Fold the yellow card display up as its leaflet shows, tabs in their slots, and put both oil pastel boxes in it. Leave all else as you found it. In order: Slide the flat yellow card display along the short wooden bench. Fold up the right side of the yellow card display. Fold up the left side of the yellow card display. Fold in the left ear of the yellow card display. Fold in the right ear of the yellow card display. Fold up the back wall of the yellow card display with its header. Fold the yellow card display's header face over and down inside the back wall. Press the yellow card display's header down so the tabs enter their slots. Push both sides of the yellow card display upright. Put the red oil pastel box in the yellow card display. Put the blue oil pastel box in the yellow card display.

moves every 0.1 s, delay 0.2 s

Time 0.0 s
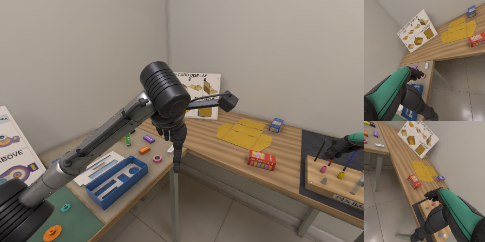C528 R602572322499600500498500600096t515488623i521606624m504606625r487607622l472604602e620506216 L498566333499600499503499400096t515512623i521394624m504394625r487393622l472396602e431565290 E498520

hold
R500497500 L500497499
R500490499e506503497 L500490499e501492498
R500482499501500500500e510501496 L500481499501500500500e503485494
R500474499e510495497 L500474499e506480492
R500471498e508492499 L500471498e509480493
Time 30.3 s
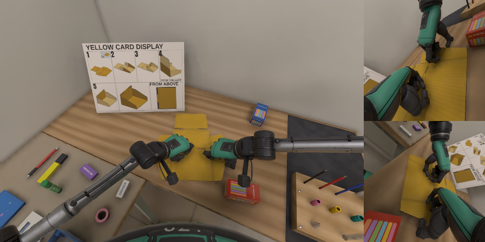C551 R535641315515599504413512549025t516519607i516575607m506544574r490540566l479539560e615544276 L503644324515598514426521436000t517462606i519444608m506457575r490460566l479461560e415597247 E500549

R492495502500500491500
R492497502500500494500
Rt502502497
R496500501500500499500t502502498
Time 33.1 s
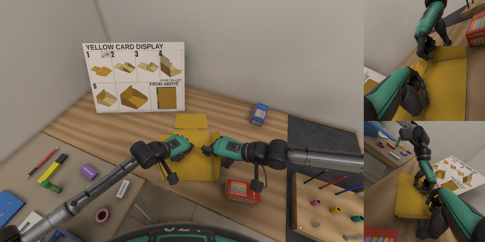C551 R528636316475596513416472547024t516518607i517571607m506544574r490540566l479539560e621553261 L504644324515598514426521436000t517462606i519444608m506457575r490460566l479461560e415597247 E500549

R485501499505500510500t501500500i501495500
R485504500505500509500t501503500i500499500
R485508500504500507500t501505499i500498499m500500498r500500498l500500499
R488507502t502506499i500497499l500500498 Lt502504504
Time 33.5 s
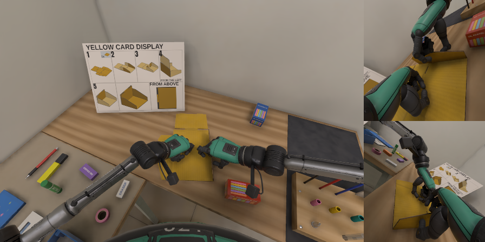C551 R522635315463591520421458545022t515518607i518565608m506544574r490540566l479539560e620559258 L504644324515598514426521436000t517462606i519444608m506457575r490460566l479461560e415597247 E500549

Rt502505499i501496499m500500497r500500497
Rt502505500i501496499l500501498
R498503501t502505500i501495499m500500498r500501498
Rt502505500i501495499l500501498
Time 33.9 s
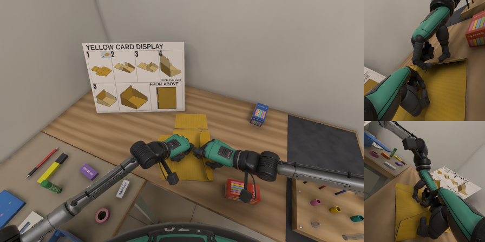C551 R518636315459588523423453544014t515524605i518562607m506544572r490540564l479539558e618563257 L504644324515598514426521436000t517462606i519444608m506457575r490460566l479461560e415597247 E500549

Rt502505500i500496499m500500499r500501499
R498502502t502506500m500500499r500500498
R502499502500500501500t502501501i499506502m500499503r500499503l501499503
R509495501t502499503
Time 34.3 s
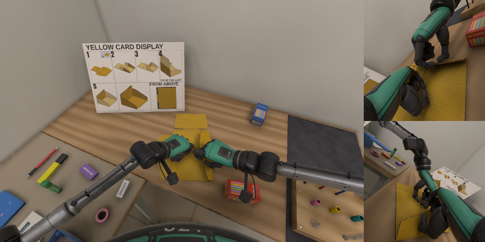C551 R518636315459588523423453544004t516531604i519557605m506544570r490541562l478540556e618563257 L504644324515598514426521436000t517462606i519444608m506457575r490460566l479461560e415597247 E500549

R513488501t502497504i499505502r500499503 Lt502504503
R513479501t501497504m500501502r500500502l500500501
R510477501t499504501i500496500l500500501 L500510499
R505483501t499506499 L500504499
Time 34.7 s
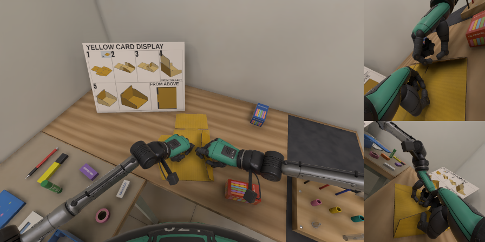C551 R522632315459588523423453543007t518531607i518563608m506543573r491540565l479539559e622556256 L504644324515598514426521436000t518462606i519444608m506457575r490460566l479461560e416597247 E500549

R498492504498502498500i500495500 L496499497t502512505i499494500
R493499508496505495500i501495500 L489495495t502514504i499493500
R490503510494508492500 L483492493t501514502
R490505511493510491500t500501500i500498500 L480491492
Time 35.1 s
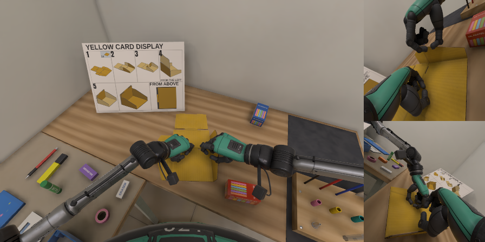C551 R523627315461589522423455546000t517536606i518559608m506543574r491540566l479539560e622556254 L503643323515598513426520436002t519466608i518441607m506457575r490460566l479461560e413597245 E500549

R489507515493512489500t500501500 L477490491500501500500t498505498i499494500
R488511518492513488500t500498499i500498499 L473490490499502501500t498498497i499496500
R491516514494511490500t501502498i501495498m500500498r499500498l500500498 L473497490498507503500t498502498i499492500
R495521508497506494500t501500500i500499500m500500501r499500500l500500499 L475506490496512504500t499500499i500496500
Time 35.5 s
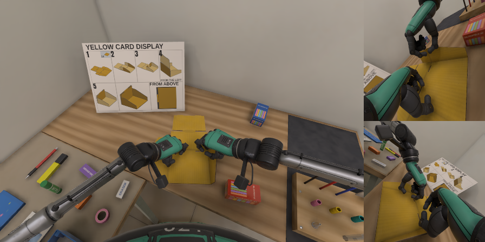C551 R519629321476596517426470560000t517537606i519556608m506544574r491540566l479539560e615569255 L494640320515598513425520437017t518478608i517434608m506457575r490460566l479461560e404592243 E500549

R499525502499502498500t500504499i500498499m500500499r500500499l500500499 L476512490496515506500t499505500i499493500
R500525500t499501501i499503501m500500501r500500501l500500501 L478513490496515506500t499504500
R500517499 L485509493497511504500
hold
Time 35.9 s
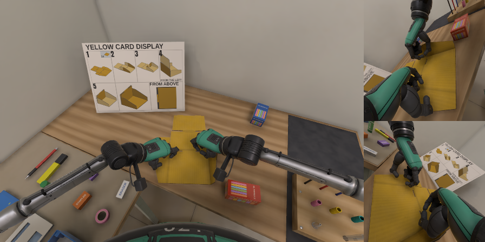C551 R518638323484598514429479567000t518539605i519553607m506543573r490540565l479539559e611576255 L484642315510599507415513449023t517479607i517427608m506457575r490460566l479461560e395583246 E500549

R500501500 L499500499499501500500
L500500500
R500499500
R500487500 L500496500
